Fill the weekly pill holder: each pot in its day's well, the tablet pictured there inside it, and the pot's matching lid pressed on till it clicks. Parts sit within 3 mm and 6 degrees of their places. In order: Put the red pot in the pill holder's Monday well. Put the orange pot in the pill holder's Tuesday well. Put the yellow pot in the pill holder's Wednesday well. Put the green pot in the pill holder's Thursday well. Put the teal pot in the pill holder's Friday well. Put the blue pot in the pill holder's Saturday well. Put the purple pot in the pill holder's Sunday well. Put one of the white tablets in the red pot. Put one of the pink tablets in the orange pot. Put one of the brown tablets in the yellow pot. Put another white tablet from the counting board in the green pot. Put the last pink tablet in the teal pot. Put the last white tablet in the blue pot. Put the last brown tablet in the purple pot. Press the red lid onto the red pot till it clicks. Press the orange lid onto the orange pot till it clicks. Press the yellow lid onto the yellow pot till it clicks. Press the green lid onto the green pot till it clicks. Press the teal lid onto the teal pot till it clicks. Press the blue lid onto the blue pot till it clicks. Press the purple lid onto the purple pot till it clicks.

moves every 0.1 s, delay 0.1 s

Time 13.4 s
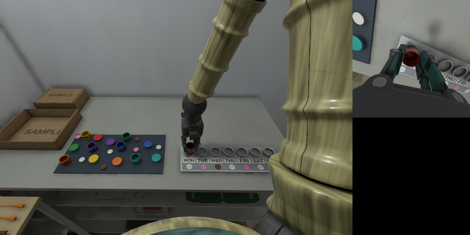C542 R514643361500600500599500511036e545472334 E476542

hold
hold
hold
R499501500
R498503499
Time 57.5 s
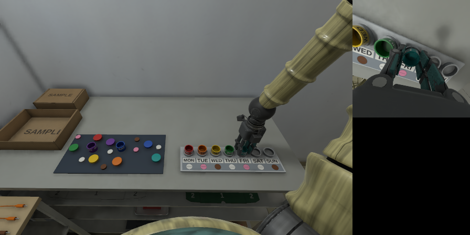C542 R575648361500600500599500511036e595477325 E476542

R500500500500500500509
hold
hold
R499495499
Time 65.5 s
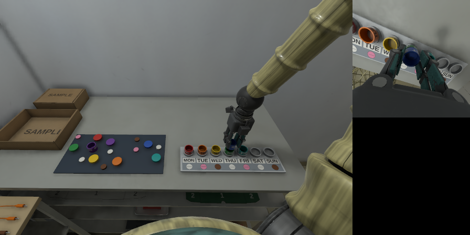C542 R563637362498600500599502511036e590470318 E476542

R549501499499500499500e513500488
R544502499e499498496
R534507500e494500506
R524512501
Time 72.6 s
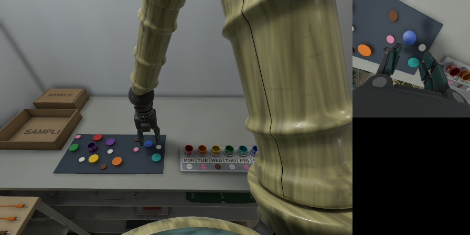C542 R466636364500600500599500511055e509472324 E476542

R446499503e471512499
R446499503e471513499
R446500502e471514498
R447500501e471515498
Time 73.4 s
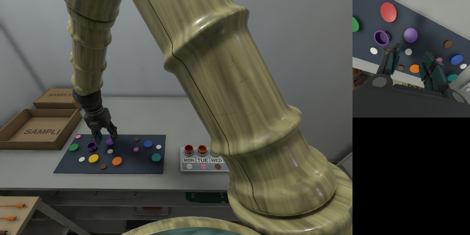C542 R418636365500600499599500511055e483485322 E476542

R459502501e487519511
R471510501501500500500e494520518
R482516502e496519518
R491515501
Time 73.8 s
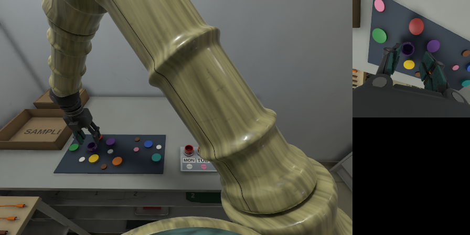C542 R401638365500600500599500511055e475494326 E476542

R497510500
R500505499
hold
hold
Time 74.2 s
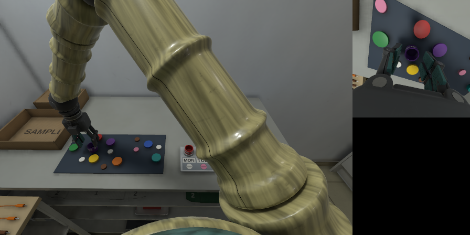C542 R398643365500600500599500511055e473498329 E476542

hold
hold
R501508500
R502516500
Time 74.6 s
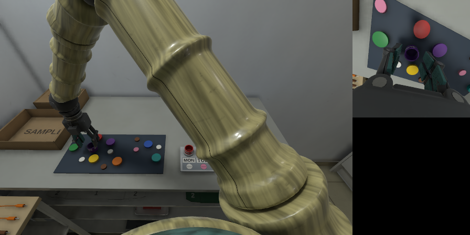C542 R398643365500600500599500511055e474498329 E476542

R501517500
R500512500
R500506500
R500502500
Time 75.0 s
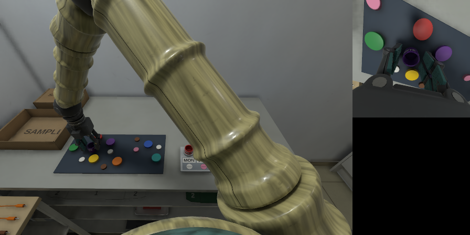C542 R399650365500600500599500511055e471501330 E476542

hold
R500500499500500500476
hold
hold
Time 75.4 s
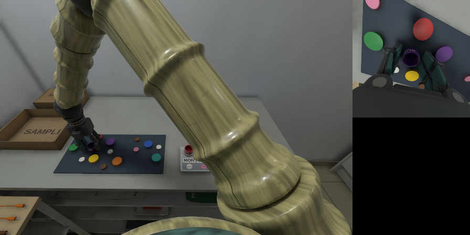C542 R399650365500600500599500511050e471502330 E476542

hold
hold
hold
R500494500500500500491
R501485500
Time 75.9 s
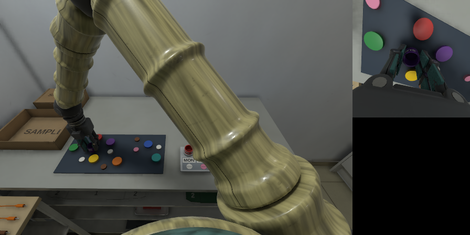C542 R399650365500600500599500511037e471501330 E476542

R507476500
R517470499
R531473499
R544485498e533476502
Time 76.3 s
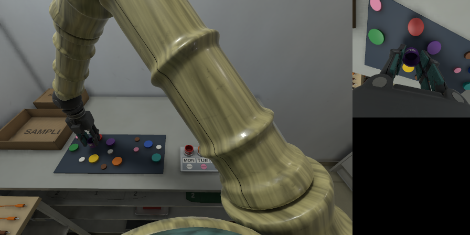C542 R404639365500600500599500511036e476494328 E476542

R551495498e534480505
R553499499e531482503
R553500499
R553500498
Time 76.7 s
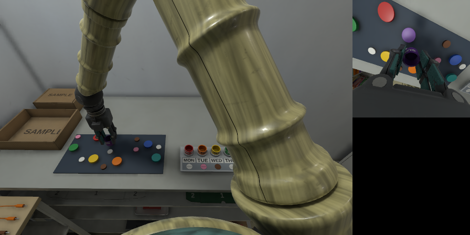C542 R426636365499600500599501511036e490485328 E476542

R553500497
R553500498
R553500498
R553500499
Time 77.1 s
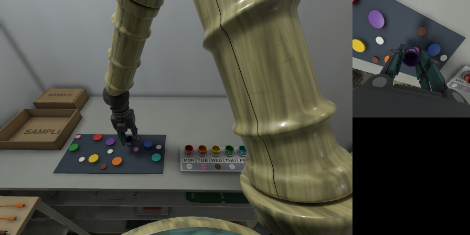C542 R449636364499600500599501511036e503478329 E476542

R553500499e534490504
R553500498e535491503
R553500498e533491500
R552500498e532492499
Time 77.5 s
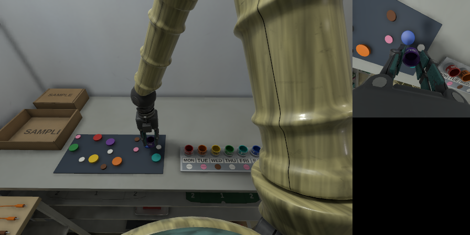C542 R473637364499600500599501511036e518473330 E476542

R552499498e531492498
R553500498e531493498
R553500499e533494497
R553500498e533495497
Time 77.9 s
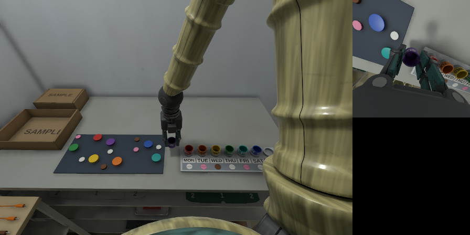C542 R496637363499600500599501511036e534470329 E476542

R553499498e533495496
R552500499e533496495
R552500499e534497494
R553500499499500499500e535498493
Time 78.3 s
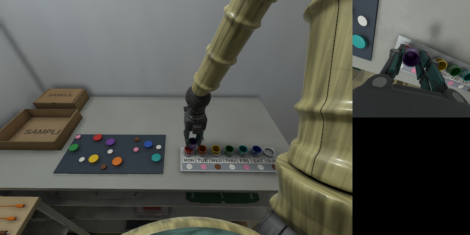C542 R519637363499600500599501511036e550468328 E476542

R553499499e536498491
R553500499500500499500e537499490
R553500499
R553499499
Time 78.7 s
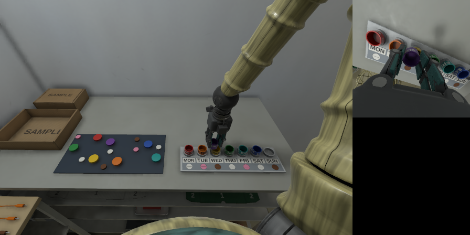C542 R543637362499600500599501511036e568468325 E476542

R553499499
R553500499
R554500499500500499500
R554499499
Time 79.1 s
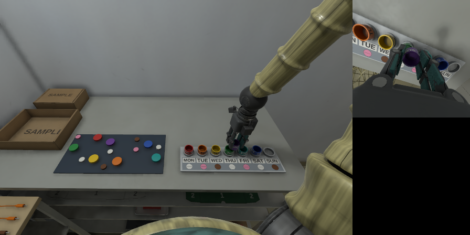C542 R566637362499600500599501511036e586469318 E476542

R554499500e527503483
R553499500e513500488
R551500500e508499492
R549501500e505500496
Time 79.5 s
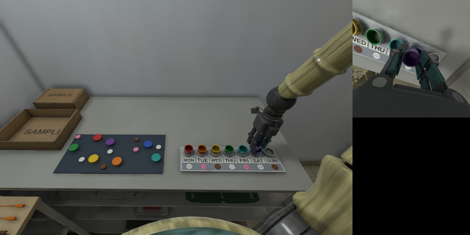C542 R589637361499600500599501511036e600471311 E476542

R542505500e501502503
R531510501e498505511
R518512501e496506516
R507512501e494505517
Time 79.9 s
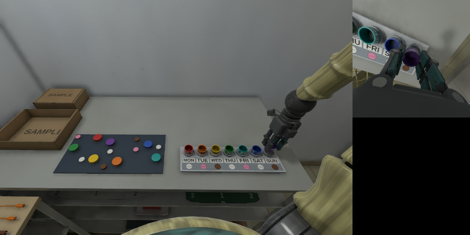C542 R605640361499600500599501511036e603472311 E476542

R501508500e494503513
Re496501505
hold
hold
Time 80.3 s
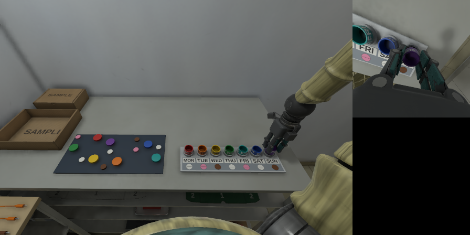C542 R606643361500600500599500511036e602474316 E476542

hold
hold
hold
hold
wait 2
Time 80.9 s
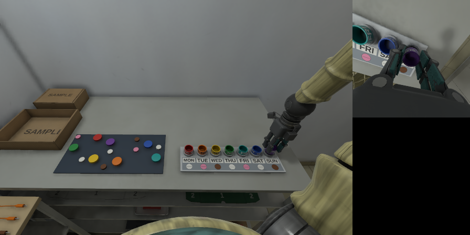C542 R606643361500600500599500511036e602474316 E476542

R499501500
R499503500
R500504501
R500505500
R500505500
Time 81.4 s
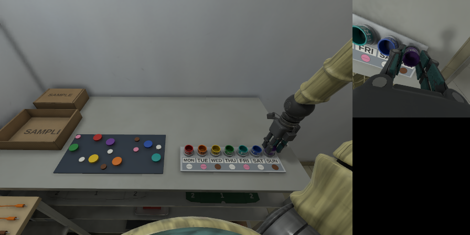C542 R606644362500600500599500511036e602475317 E476542

R499504500
R499504500
R499504500
R500503500
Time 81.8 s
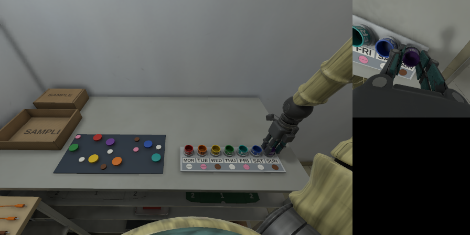C542 R606647362500600500599500511036e602476320 E476542

hold
R499500500
hold
hold
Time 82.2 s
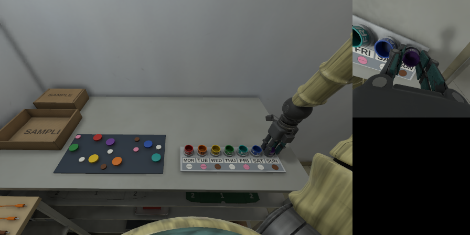C542 R606647362500600500599500511036e601477320 E476542

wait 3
R500500500500500501510
R500500500500500501509
hold
hold
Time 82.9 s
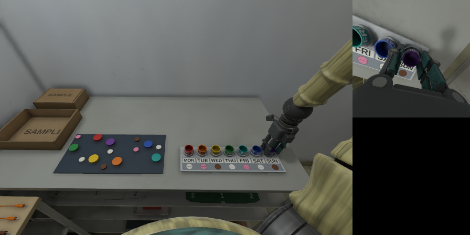C542 R606647362499600500599501511046e602477320 E476542

R499496500
R498487499
R494480499
R483480499
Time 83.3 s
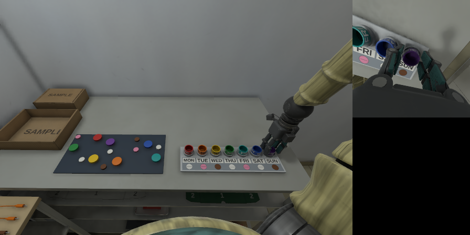C542 R606645361499600500599501511045e602475317 E476542

R470485500
R458493501500501499500
R449498501
R445499500500501500500
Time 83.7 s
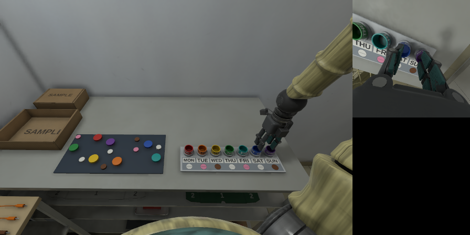C542 R594639362500600500599500510045e592470316 E476542

R445499499500501501500
R446499500
R446500500500501501500
R445500501
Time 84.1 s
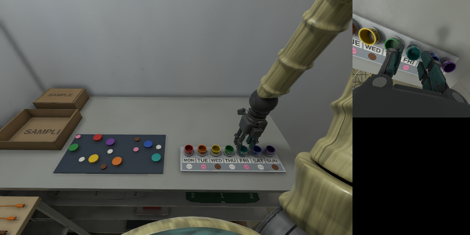C542 R570639361500600500600500509045e572467322 E476542

R445499501500501501492
R445499500
R445499500
R445499501500501501500
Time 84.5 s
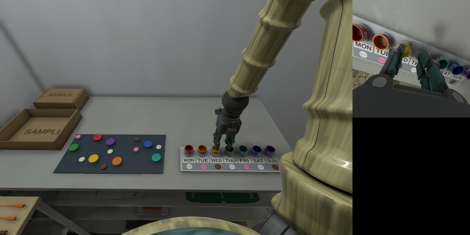C542 R546639361501600500600499507037e553466326 E476542

R445499501
R445499501501501501500
R445499501
R445499502500501501500e471503498
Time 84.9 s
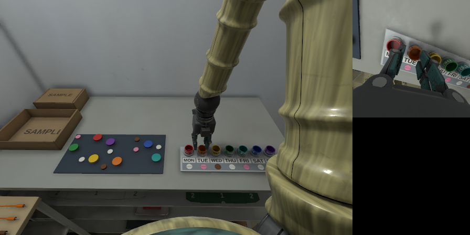C542 R522639361501600500600499506037e534467325 E476542

R445499502e472504498
R445499502e469504496
R445499501500501501500
R444499501
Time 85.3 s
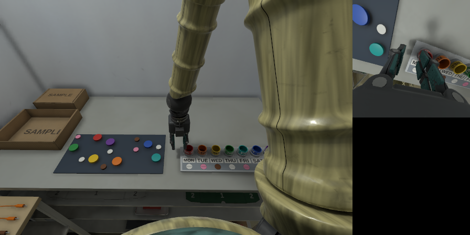C542 R498639361501600500600499505037e518469323 E476542

R444499502501501502500
R445499502
R445499502500501501500
R445499501
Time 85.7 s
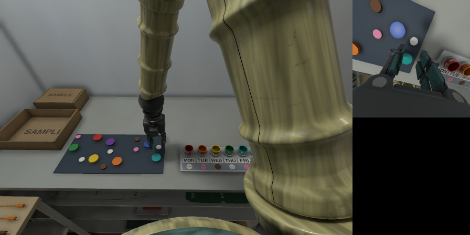C542 R474639361500600500600500504037e503472319 E476542

R445499501500501501500
R445499501
R445499502500501501500e474512494
R445499501e482513503
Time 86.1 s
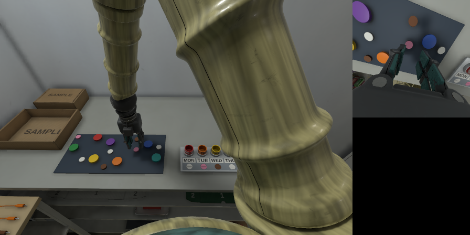C542 R450639361500600500600500502037e489476315 E476542

R448500501500501501500e488513510
R455501502e490513511
R463505501e491514511
R475513500e490516512
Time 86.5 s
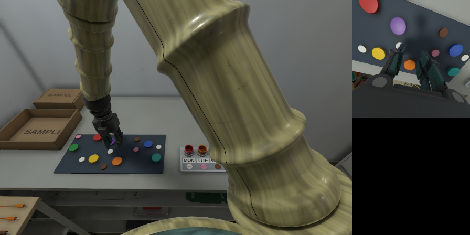C542 R428639361500600499600500501037e481483317 E476542

R486519500501501500500e492516514
R494518501e497513514
R499512501e500508511
Re501503506
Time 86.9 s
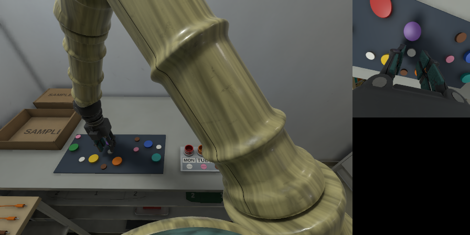C542 R420646361500600500600500500037e478489322 E476542

hold
R500500499
hold
hold
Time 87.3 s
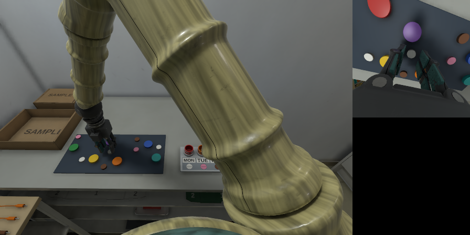C542 R420648361500600500600500500037e478490324 E476542

hold
R500507500
R500514499
R500515499
R500510500
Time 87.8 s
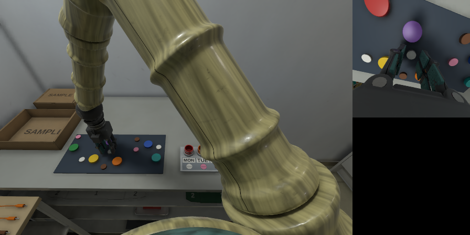C542 R420651361500600500600500500037e476492324 E476542

R501504500
R500501500
hold
R500500500500500500481
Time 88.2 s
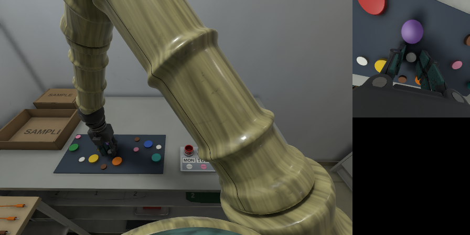C542 R420653361500600500600500500037e475494325 E476542

hold
hold
hold
R500498499
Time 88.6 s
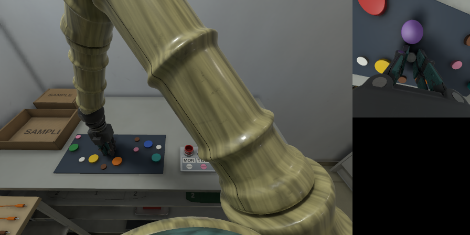C542 R420653361500600500600500500021e475493325 E476542

R500490499
R503480500500501500496
R515472500500504500500
R529470499499507500500
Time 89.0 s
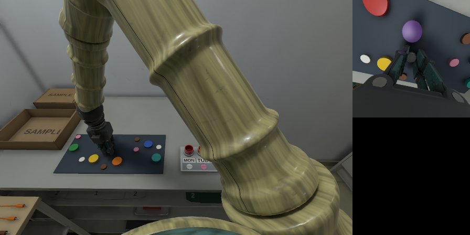C542 R421649361500600500600500499021e477490324 E476542

R542478499499509500500
R550489500500510500500
R553497500500510500500
R554500499500511499500
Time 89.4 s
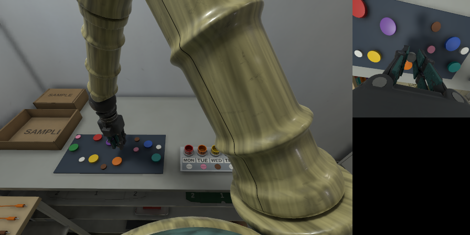C542 R437640361499600500599501487021e489480321 E476542

R554500499500511499500
R554500499500510499500
R554500499499510499500
R554500500500511500500
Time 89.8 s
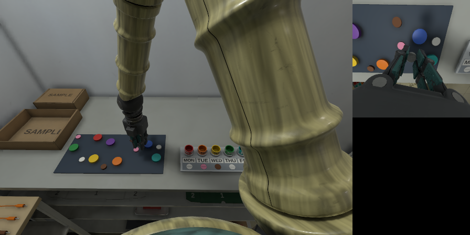C542 R461640361499600500596501471021e500474321 E476542

R554500500500511500500
R554500499500510499500e529493505
R554500499500510499500
R552501500500510499500
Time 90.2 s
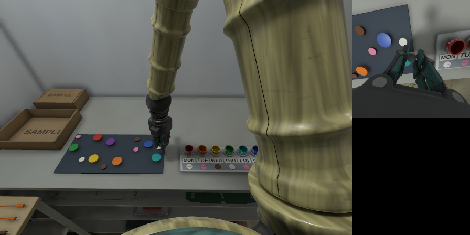C542 R485640361499600500590501456021e513470323 E476542

R547502499500509499500
R540502499500507499500
R531503500500505499500
R522505501500503499500
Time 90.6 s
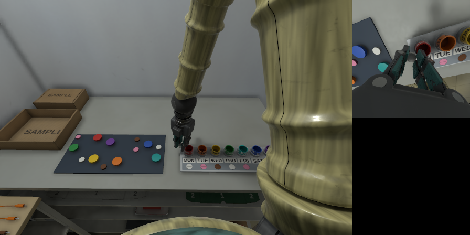C542 R506640361499600500583501445021e525469325 E476542

R511508501500502499500
R503509500
R500506500
hold
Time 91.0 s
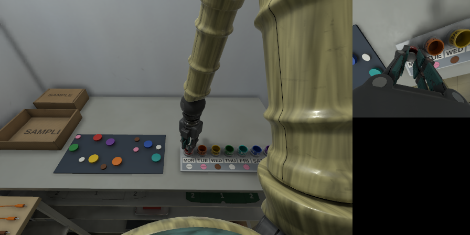C542 R513643361500600500581500442021e527470329 E476542

hold
R499499500500500500516
hold
hold
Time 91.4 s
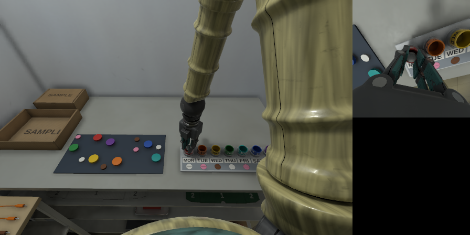C542 R512644361500600500581500442022e527471329 E476542

hold
R500499500
R500495500
R500491499
